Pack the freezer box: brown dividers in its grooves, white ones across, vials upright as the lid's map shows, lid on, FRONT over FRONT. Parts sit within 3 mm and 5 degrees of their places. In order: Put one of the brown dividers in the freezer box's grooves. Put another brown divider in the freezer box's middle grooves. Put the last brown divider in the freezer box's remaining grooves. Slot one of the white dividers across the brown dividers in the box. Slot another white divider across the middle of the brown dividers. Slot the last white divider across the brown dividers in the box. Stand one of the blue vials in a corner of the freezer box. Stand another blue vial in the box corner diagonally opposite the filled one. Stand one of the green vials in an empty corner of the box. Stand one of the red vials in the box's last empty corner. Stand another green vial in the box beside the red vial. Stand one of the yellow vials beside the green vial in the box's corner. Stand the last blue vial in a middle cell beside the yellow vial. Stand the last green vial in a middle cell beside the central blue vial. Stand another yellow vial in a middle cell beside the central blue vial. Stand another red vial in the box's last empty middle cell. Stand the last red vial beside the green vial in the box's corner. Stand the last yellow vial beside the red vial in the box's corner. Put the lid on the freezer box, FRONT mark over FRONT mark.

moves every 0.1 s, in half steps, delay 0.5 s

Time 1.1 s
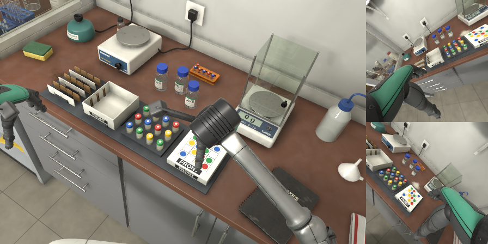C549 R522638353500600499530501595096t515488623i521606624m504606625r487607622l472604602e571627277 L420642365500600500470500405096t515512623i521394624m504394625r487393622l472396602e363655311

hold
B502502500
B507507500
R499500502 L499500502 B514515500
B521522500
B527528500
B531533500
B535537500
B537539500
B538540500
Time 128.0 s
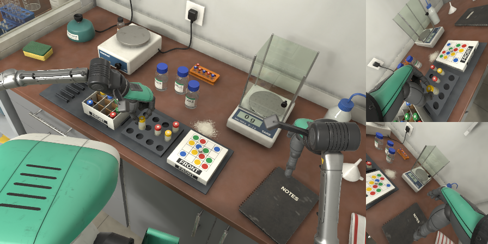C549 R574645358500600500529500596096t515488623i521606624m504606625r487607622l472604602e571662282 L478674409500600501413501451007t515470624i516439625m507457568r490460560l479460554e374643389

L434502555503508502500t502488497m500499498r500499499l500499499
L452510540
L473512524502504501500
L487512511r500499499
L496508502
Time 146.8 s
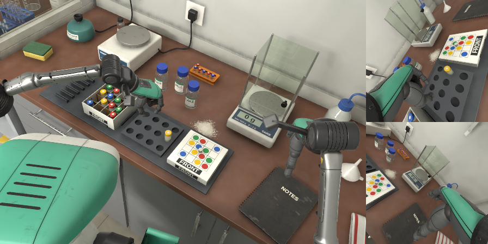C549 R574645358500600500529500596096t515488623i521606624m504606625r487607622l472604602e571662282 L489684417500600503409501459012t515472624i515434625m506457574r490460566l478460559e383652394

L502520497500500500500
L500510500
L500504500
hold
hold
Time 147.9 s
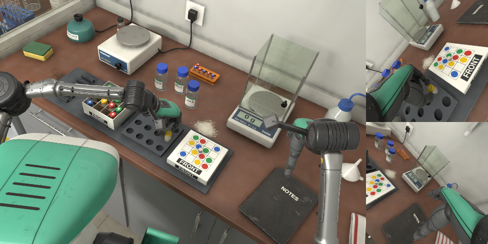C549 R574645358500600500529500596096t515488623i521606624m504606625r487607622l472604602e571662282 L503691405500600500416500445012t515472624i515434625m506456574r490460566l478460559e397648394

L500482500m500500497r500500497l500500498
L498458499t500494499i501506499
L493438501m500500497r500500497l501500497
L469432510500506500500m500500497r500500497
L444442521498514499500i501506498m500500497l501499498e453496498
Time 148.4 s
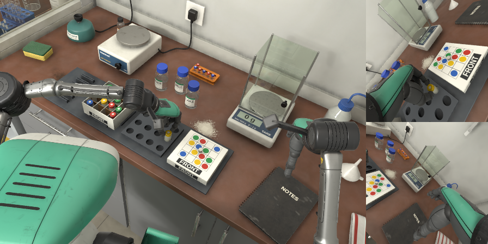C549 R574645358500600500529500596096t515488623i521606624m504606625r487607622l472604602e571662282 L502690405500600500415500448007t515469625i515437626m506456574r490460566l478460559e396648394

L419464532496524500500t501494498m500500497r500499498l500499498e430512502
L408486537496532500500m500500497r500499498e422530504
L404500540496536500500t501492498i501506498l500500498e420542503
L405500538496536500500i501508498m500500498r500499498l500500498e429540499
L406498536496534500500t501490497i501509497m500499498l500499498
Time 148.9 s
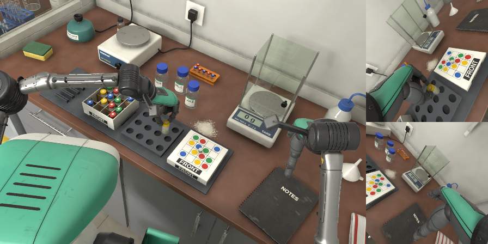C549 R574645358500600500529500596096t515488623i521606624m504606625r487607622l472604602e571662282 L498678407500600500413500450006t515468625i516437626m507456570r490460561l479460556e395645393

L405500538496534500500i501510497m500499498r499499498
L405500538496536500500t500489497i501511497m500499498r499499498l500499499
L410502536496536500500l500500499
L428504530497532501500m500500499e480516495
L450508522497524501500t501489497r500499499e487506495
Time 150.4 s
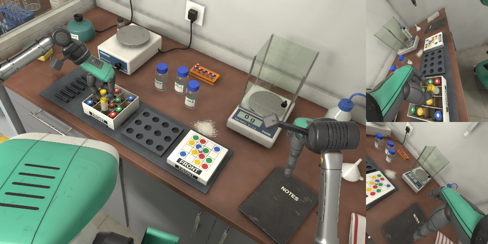C549 R574645358500600500529500596096t515488623i521606624m504606625r487607622l472604602e571662282 L450678426499600494400500510006t515467624i515438625m507455563r490457556l478458551e364661391

L500510500497500498500
L498522499496500495500
L498536499
L498542499
L499542497
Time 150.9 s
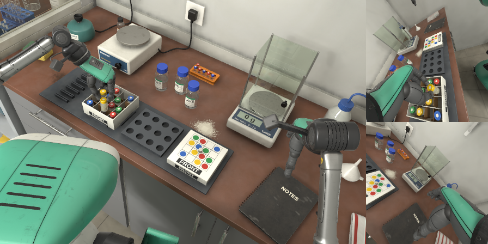C549 R574645358500600500529500596096t515488623i521606624m504606625r487607622l472604602e571662282 L450678426499600494400500510006t515467624i515438625m507455563r490457556l478458551e364662391

L500532500e490504494
L500518500e495500497
L500508500
hold
hold
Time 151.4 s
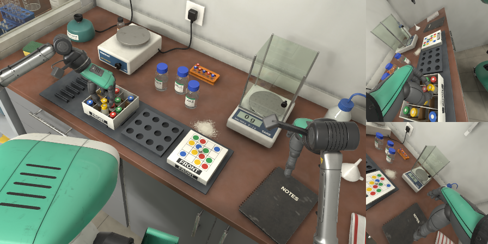C549 R574645358500600500529500596096t515488623i521606624m504606625r487607622l472604602e571662282 L450686426501600492400502510006t515467624i515438625m507455563r490457556l478458551e361666391

hold
hold
Lt501494498i501506498
L498500499500498500500t501500500i500501500
Lt500501500i500499500
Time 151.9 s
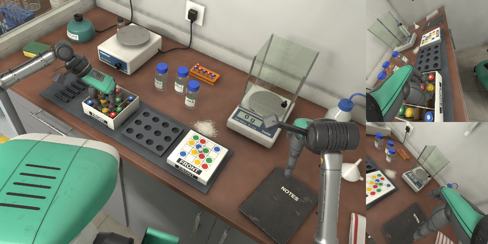C549 R574645358500600500529500596096t515488623i521606624m504606625r487607622l472604602e571662282 L450690426501600492400502510006t515467624i515438625m507455563r490457556l478458551e360667390

L500500500500500500500t500501500i500498500
Lt500502500i500498500
L500500500500500500500t500503500i500497500
L499498502500496500500t500503500i500498500m500500502r500501502l500500501
L500494504m500502504r500502503l501502503
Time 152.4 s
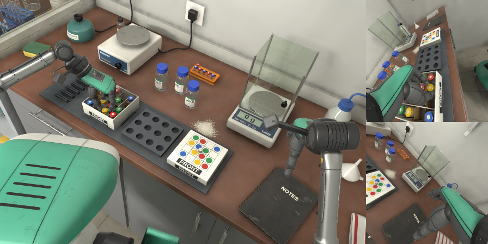C549 R574645358500600500529500596096t515488623i521606624m504606625r487607622l472604602e571662282 L450690426501600492400502509007t515468624i515437626m507455563r490457556l478458551e360667390

L501486503500498500500m500500506r500502506l501502505
L505478499m500501507r500500504l500501503
L523474488500496500500r500500504l500500502
L547474478500492500500m499501504l500500502
L572482467502478501500m499500502r500500502
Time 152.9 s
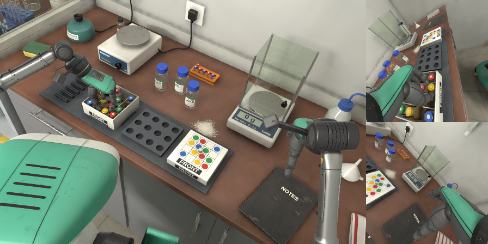C549 R574645358500600500529500596096t515488623i521606624m504606625r487607622l472604602e571662282 L450690426501600492400502507013t515472625i515433626m507456565r490458558l478459552e360667390

L587492460503464502500m500500502r500500502e530470508
L594498457503458502500l501500502e537462507
L594500457503456502500r500501501
L595500458503456502500r500501501
L595500458504456500500
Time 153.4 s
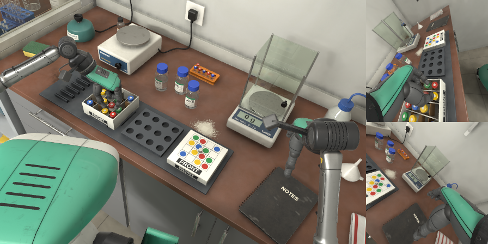C549 R574645358500600500529500596096t515488623i521606624m504606625r487607622l472604602e571662282 L459684423502600492400502500012t515472624i515433626m506457573r490459564l478460557e365664392

L595500458504456500500e578452501
L594500457503456502500e589444493
L594498457503456502500
L594498457504456500500
L595500458504454500500
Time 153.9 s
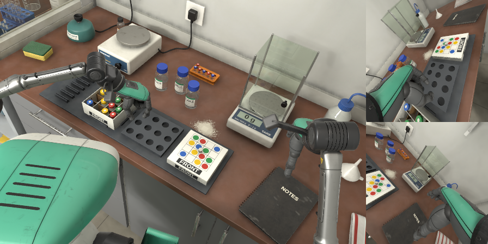C549 R574645358500600500529500596096t515488623i521606624m504606625r487607622l472604602e571662282 L483684412502600495407500462012t515472624i515433626m507457574r490460566l479460559e378654394

L595500458503456502500e621466458
L593500458503460502500e618476450
L585502461504468500500e608488449
L566504469503480499500
L544510479
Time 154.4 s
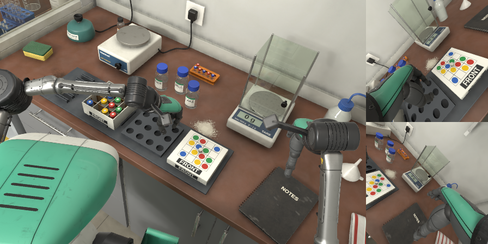C549 R574645358500600500529500596096t515488623i521606624m504606625r487607622l472604602e571662281 L506684402501600498426499433012t515472624i515433626m507457574r490460566l479460559e399644392

L521516491e523524499
L506516497e508524509
L500510500e500516509
hold
hold
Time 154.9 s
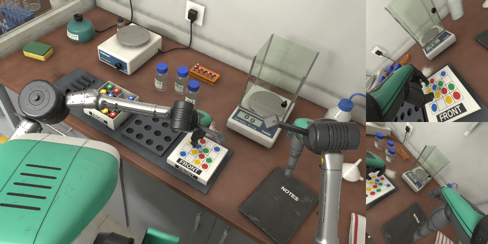C549 R574645358500600500529500596096t515488623i521606624m504606625r487607622l472604602e571662282 L527685393500600500447500415012t515472624i515433626m507457574r490460566l479460559e427639381

hold
hold
L498508499t500498500i500502500
L498514499t500495499i500505499
L498520499500502500500t500499500i500502500
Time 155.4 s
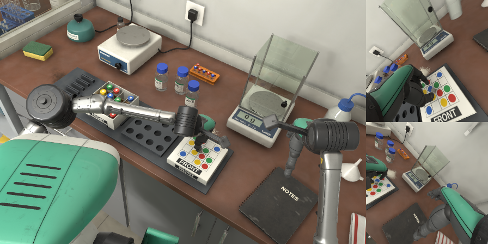C549 R574645358500600500529500596096t515488623i521606624m504606625r487607622l472604602e571662282 L529688392500600500447500415012t515472624i515433626m507457574r490460566l479460559e430643381

L499522497
L498518499
L500510500
L500504500
hold
hold
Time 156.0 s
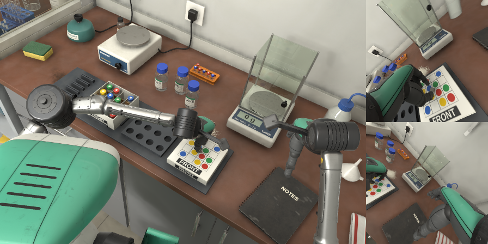C549 R574645358500600500529500596096t515488623i521606624m504606625r487607622l472604602e571662282 L529690392500600500447500415008t515469624i515436625m507457574r490460566l479460559e430644382

L500500500
hold
hold
hold
L498502499t500495500i500506500
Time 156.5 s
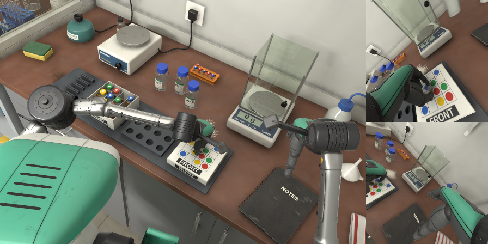C549 R574645358500600500529500596096t515488623i521606624m504606625r487607622l472604602e571662282 L529693392500600500446500416009t515471624i515435626m507457574r490460566l479460559e430645382

L500502500500498500500
L499502502500496500500t500495500i501506500
L500500500500496500500t500495500i501506500
Lt500498499i500503499
L498500499500502500500t501494498i501507497m500500498r500500498l500500499
L500500500500504500500t501493497i501508497m500500497r500500497l500500497
L500498500500504500500t500492498m500500497
L500492500m500500497r500500497l501499498
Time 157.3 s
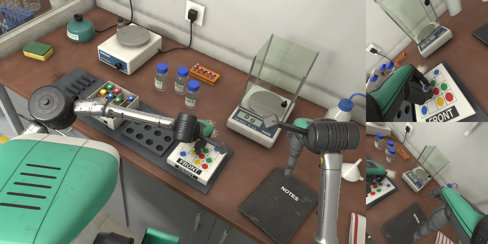C549 R574645358500600500529500596096t515488623i521606624m504606625r487607622l472604602e571662282 L529694392500600500448500415002t515466625i516441626m507457574r490460566l479460559e430645382

L498482499m500500497r500500497l501499498
L495458501t501492498m500500497l500499498
L487438506m500500497r500500497l500500498e488474493
L465426521e467468502
L441428535m500500497r500499498l500499498e443474516
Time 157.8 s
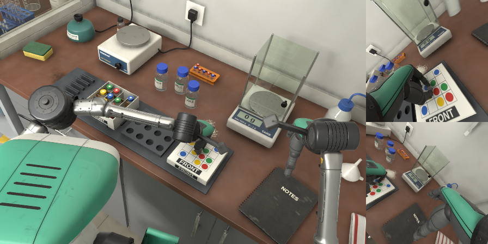C549 R574645358500600500529500596096t515488623i521606624m504606625r487607622l472604602e571662282 L529694392500600500446500416001t515466624i516442626m507457571r490460563l479460556e430646383

L417446552e422482527
L406470559e410494532
L403488562m500499499r500499499e406504532
L403496562e406510527
L403498562e404510519
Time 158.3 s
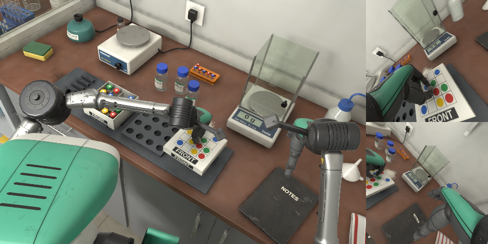C549 R574645358500600500529500596096t515488623i521606624m504606625r487607622l472604602e571662282 L522679396500600500446500416001t515466624i516442626m507456566r490459559l478459553e423640383

L401498561
L401500561
L403498562
L403500562499498502500e419520497
L403498562e426518492
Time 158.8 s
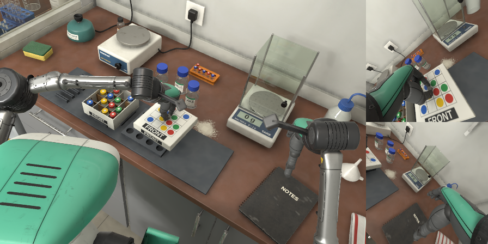C549 R574645358500600500529500596096t515488623i521606624m504606625r487607622l472604602e571662282 L499675410501600500446501416002t515466624i516442626m507455565r490458557l478458552e404640389

L405500558e426520488
L411502555
L430504545
L450508531
L472510516
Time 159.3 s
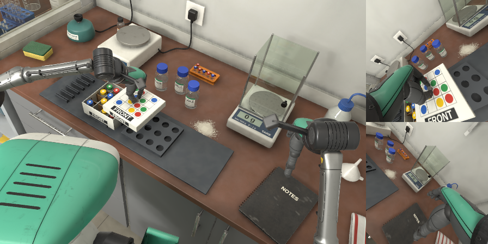C549 R574645358500600500529500596096t515488623i521606624m504606625r487607622l472604602e571662282 L474675426500600500447500415002t515466624i516442626m507455564r490458557l478458552e380645391

L486510508
L496508502
L499504502
hold
hold
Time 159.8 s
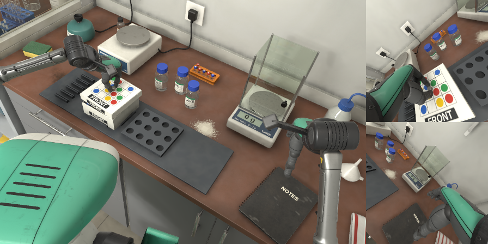C549 R574645358500600500529500596096t515488623i521606624m504606625r487607622l472604602e571662282 L455676438500600500447500415002t515466624i516442626m507455564r490458557l478458552e366651389

hold
L500502500497496501500
L500506500497492501500
L502508501497490501500
L502508501497492501500
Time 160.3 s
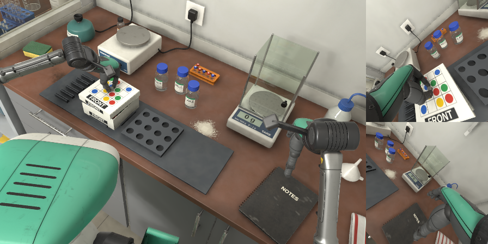C549 R574645358500600500529500596096t515488623i521606624m504606625r487607622l472604602e571662282 L454678439500600500447500415002t515466624i516442626m507455564r490458557l478458552e364652389

L500506500497494501500
L498506499
L498506499
L500506500t502492498
L500506500
